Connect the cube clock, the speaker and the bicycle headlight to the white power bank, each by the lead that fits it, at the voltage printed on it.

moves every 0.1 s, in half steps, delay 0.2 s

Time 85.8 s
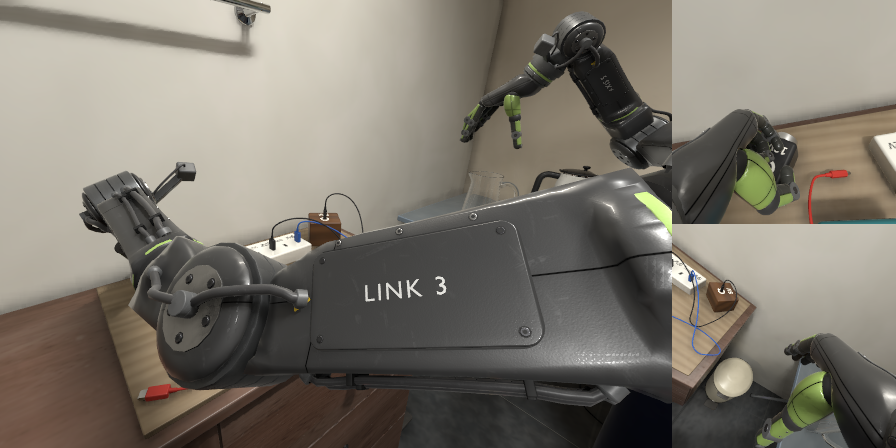C522 R587522426499600499433500574096t515488623i521606624m504606625r487607622l472604602e666518416 L427582381526591533580499440011t518471607i517434608m507456574r490460566l479461559e486542295

L536498523470510526500t500499500
L537498525468510527500i500501500
L532504521471510525500
L526512518478508520500
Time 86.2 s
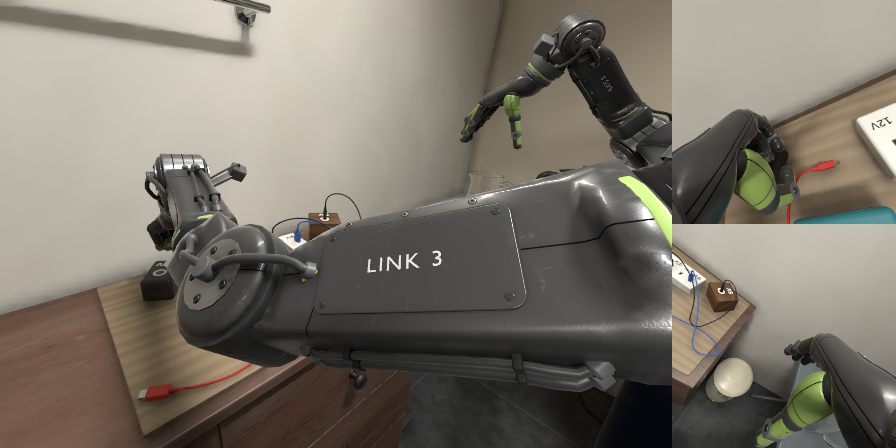C522 R587522426499600499433500574096t515488623i521606624m504606625r487607622l472604602e666518416 L434583386508599509575500434011t518471607i517435608m507456574r490460566l479461559e487541300

L517526509485504514500
L510536503493502508500
L504536499497502502500
L502526496
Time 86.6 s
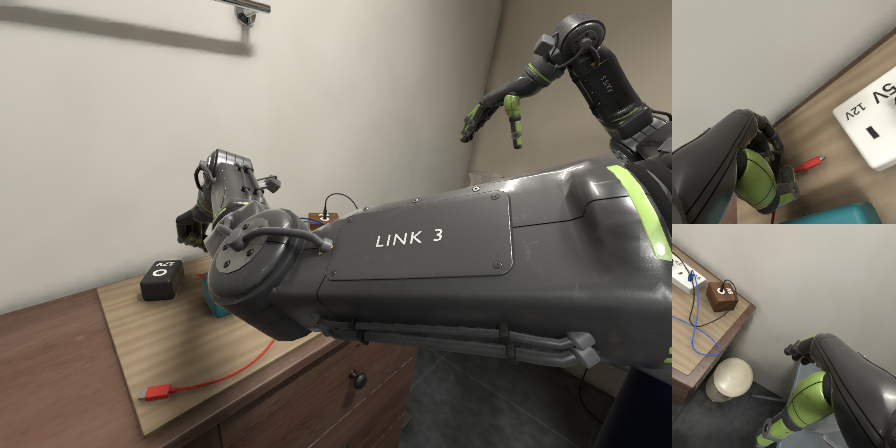C522 R587522426499600499433500574096t515488623i521606624m504606625r487607622l472604602e666518416 L439586389492599491572500430010t518471607i518435608m507456574r490460566l479461559e490541306

L500512497
L500504497
hold
hold
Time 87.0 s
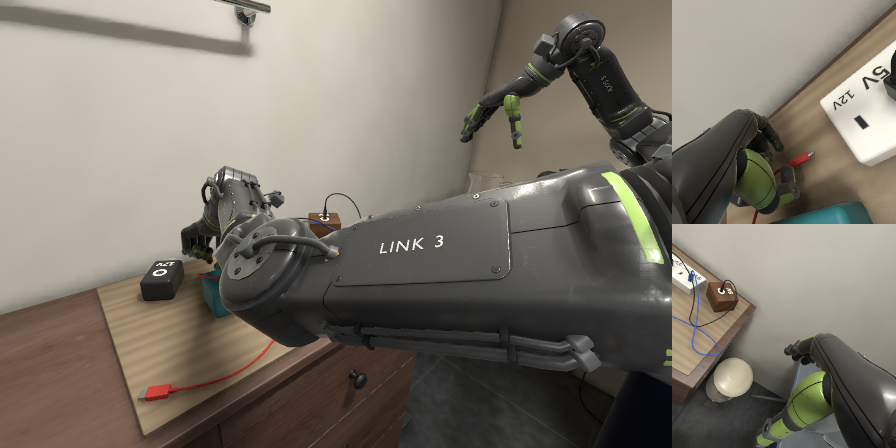C522 R587522426499600499433500574096t515488623i521606624m504606625r487607622l472604602e666518416 L439592389491599490571499429010t518471607i518435608m507456574r490460566l479461559e492543307

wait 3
L499496496
hold
hold
L500508497502500499500
L499518498503500498500
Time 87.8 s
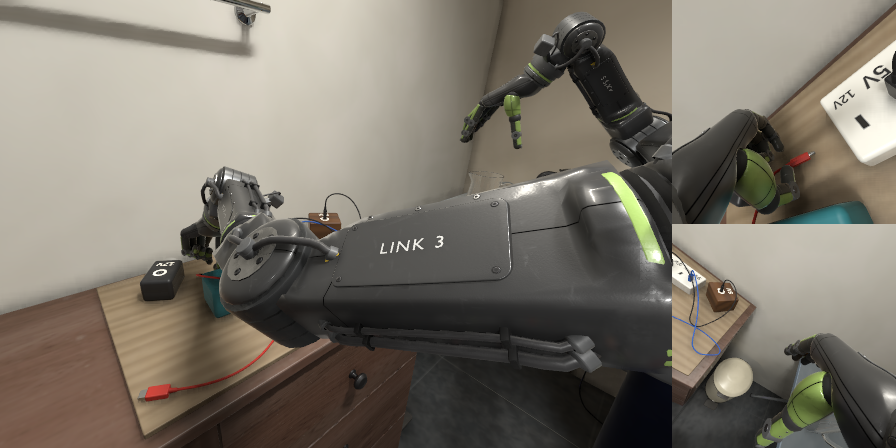C522 R587522426499600499433500574096t515488623i521606624m504606625r487607622l472604602e666518416 L439592389491599490571499430010t518471607i518435608m507456574r490460566l479461559e491543307

L499522498
L500520497
L500518497
L500512497
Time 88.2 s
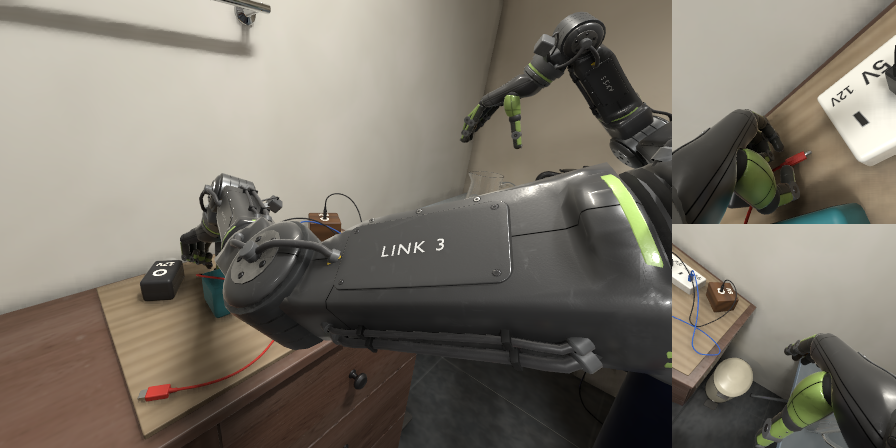C522 R587522426499600499433500574096t515488623i521606624m504606625r487607622l472604602e666518416 L439596389492599491571499430010t518471607i518435608m507456574r490460566l479461559e493544307

L500504497
hold
hold
Lt500496500i501505500
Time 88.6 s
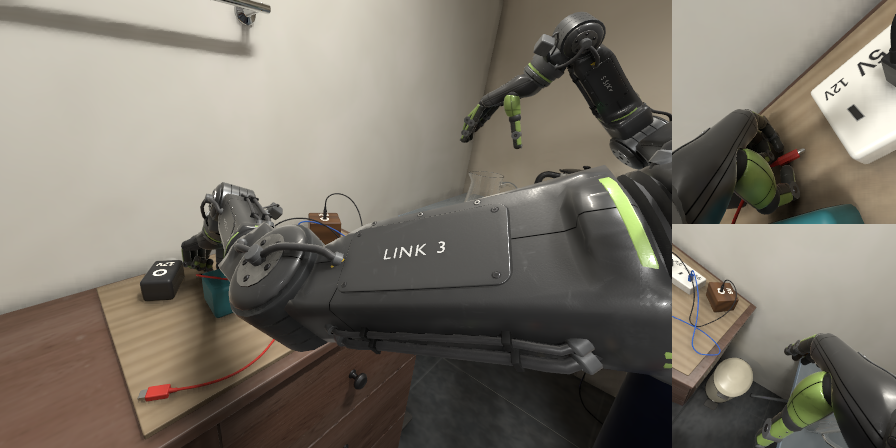C522 R587522426499600499433500574096t515488623i521606624m504606625r487607622l472604602e666518416 L439598389492599491571499429010t518471607i518435608m507456574r490460566l479461559e493545307

hold
Lt500496500i501505500
Li500505500
Li500505500
Lt500498500i500503500
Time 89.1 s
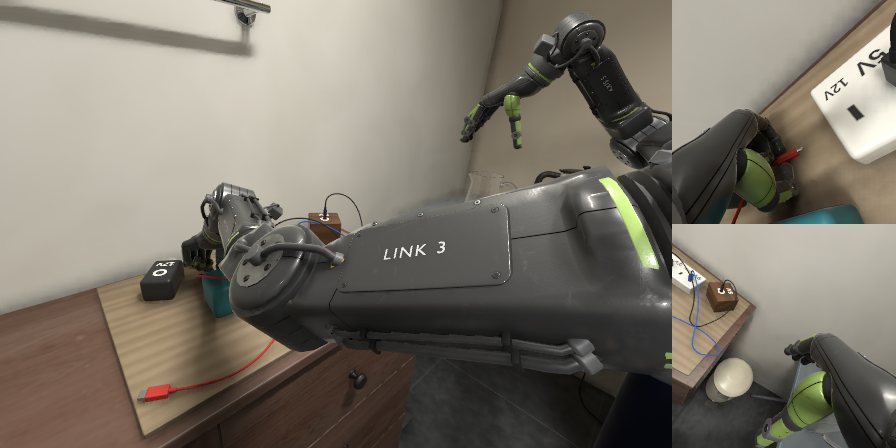C522 R587522426499600499433500574096t515488623i521606624m504606625r487607622l472604602e666518416 L439598389492599491571499429004t518467607i519440608m507456574r490460566l479461559e493545307

Lt500500499i500501499m500500499
Lt500497497i501503497m500500497r500500498l500499498
Lt500496497i501504497r500500497l501500497
Lm500500497r500500497l501500497
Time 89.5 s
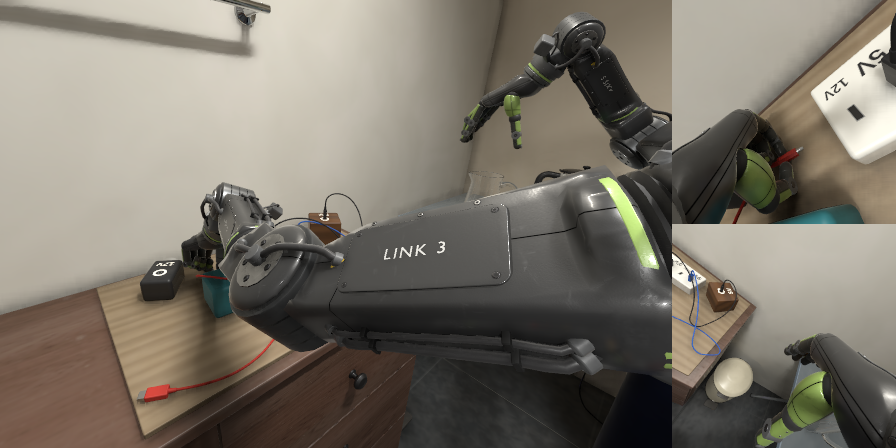C522 R587522426499600499433500574096t515488623i521606624m504606625r487607622l472604602e666518416 L439598389492599491571499429002t518466607i518443608m507456574r490460566l479461559e493545307

L500496497t501495498i501505498m500500497r500500497l501500497
L500490497m500500497r500500497
L500482497m500500497r500500497l500500498
L500472497m500500497r500500497l500500498
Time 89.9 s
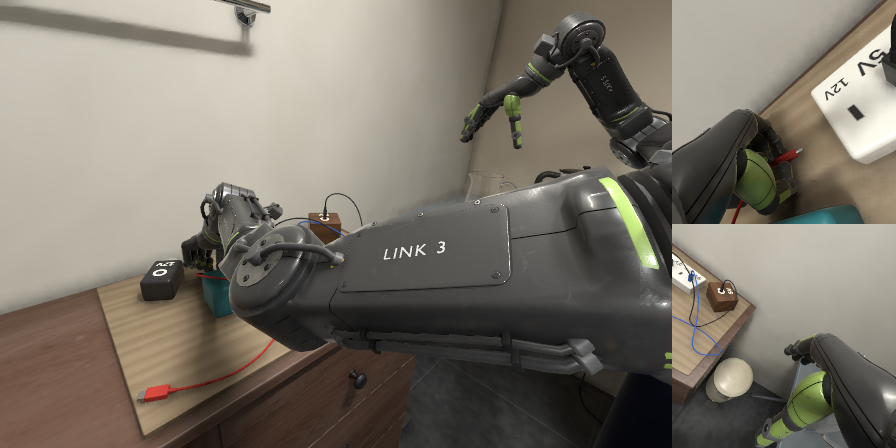C522 R587522426499600499433500574096t515488623i521606624m504606625r487607622l472604602e666518416 L439598389492599491571499429000t518465606i519444607m507456570r490460563l479461556e493545307

L502468496
L502472496m500500497r500499497l500499498
L500480497
hold
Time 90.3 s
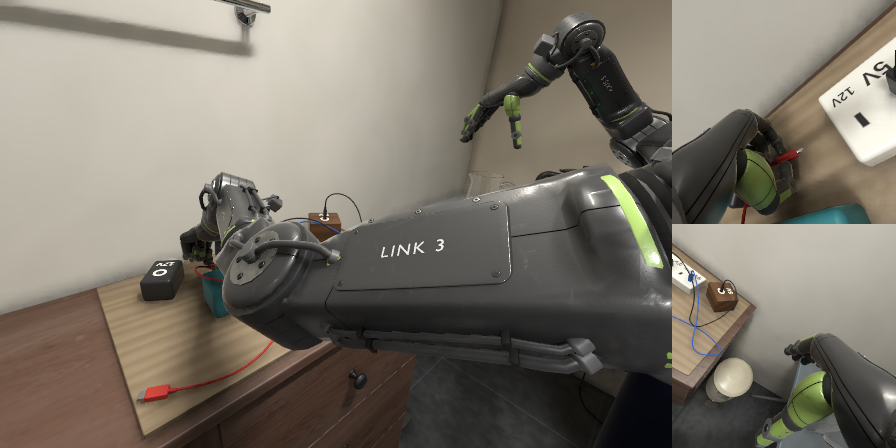C522 R587522426499600499433500574096t515488623i521606624m504606625r487607622l472604602e666518416 L439593389492599491571500430000t518465606i519444607m507456567r490460559l479461553e492544306

L500496497m500499498r499499499l500499499
hold
hold
L500484497r500498499l500499499
L500468497e490484497
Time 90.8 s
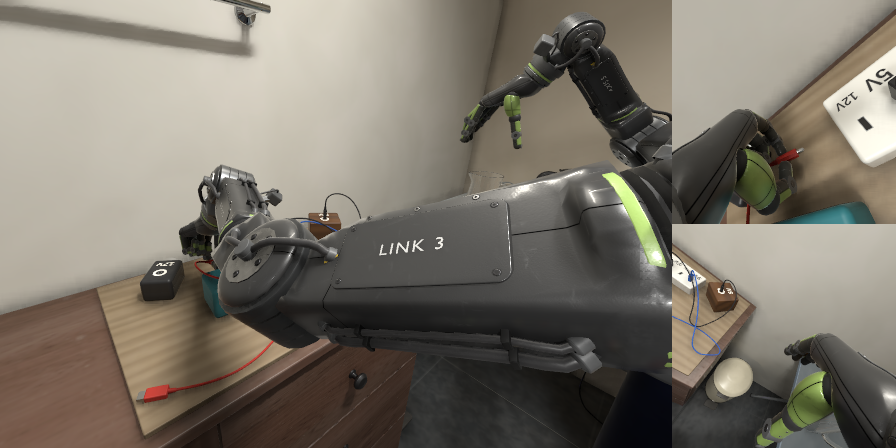C522 R587522426499600499433500574096t515488623i521606624m504606625r487607622l472604602e666518416 L439591389492599491571499429001t518465606i519444607m507455563r490459557l478459551e491543306

L501454494502498499500
L499452488502492499500
L497464477505482496500
L495482464506472495500
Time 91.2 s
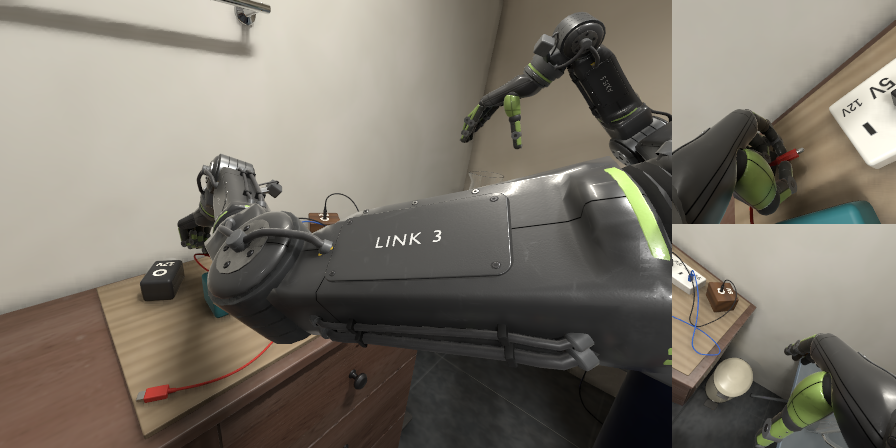C522 R587522426499600499433500574096t515488623i521606624m504606625r487607622l472604602e666518416 L439585389492599491571500430001t518465606i519444607m507455563r490457556l478458550e489541305

L493494458506468495500
L493496458508466494500
L494498456509464495500
L494498454508464497500
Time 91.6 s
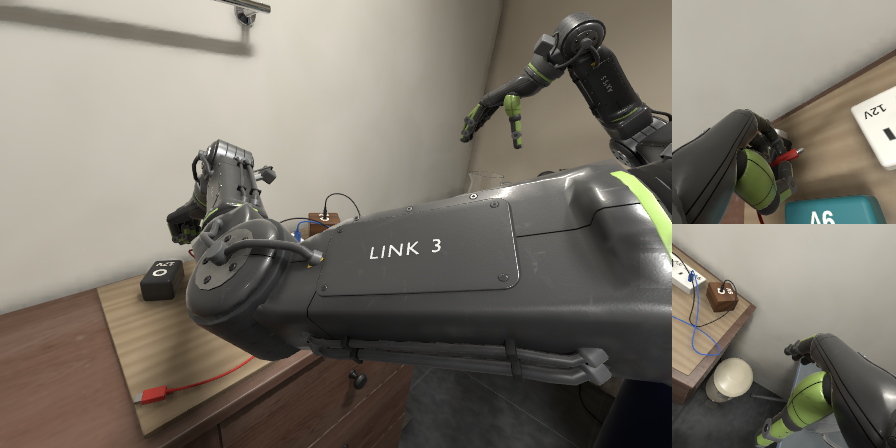C522 R587522426499600499433500574096t515488623i521606624m504606625r487607622l472604602e666518416 L438581383496600494583500444001t518465606i519444607m507455563r490457556l478458550e487541300

L496498455509466495500
L494498456509466495500
L494500456508464497500
L494502456509464498500
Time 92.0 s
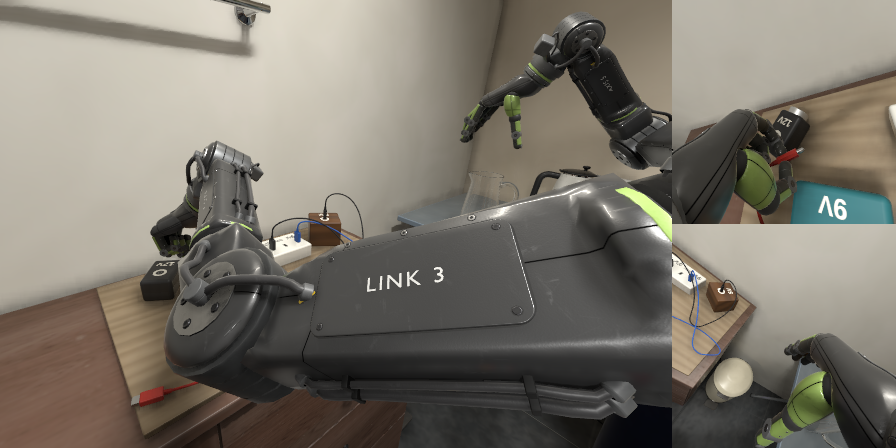C522 R587522426499600499433500574096t515488623i521606624m504606625r487607622l472604602e666518416 L436580372501600502596500472001t518465606i519444607m507455563r490457556l478458550e486546292

L494504456510466500500
L496508455507466499500
L496512455507466499500e502510476
L497516457510466500500
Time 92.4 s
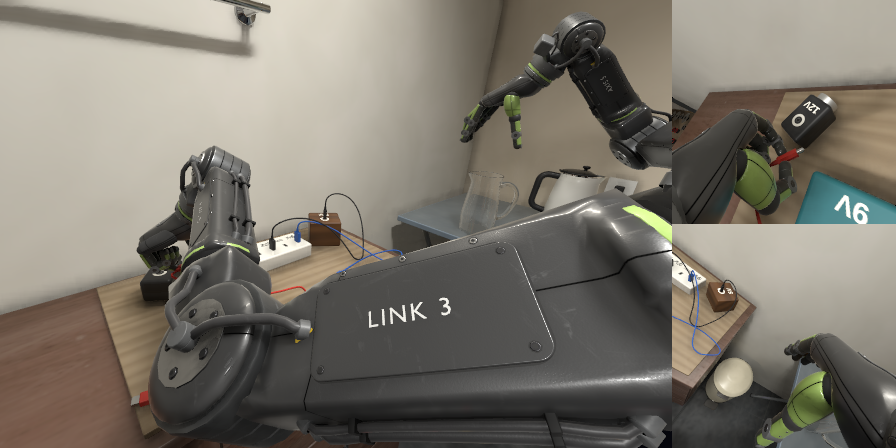C522 R587522426499600499433500574096t515488623i521606624m504606625r487607622l472604602e666518416 L435581363500600509600500499001t518465606i519444607m507455563r490457556l478458550e487549287

L496528455508464501500
L495536458510464503500
L495540458510466503500
L497544460508468504500
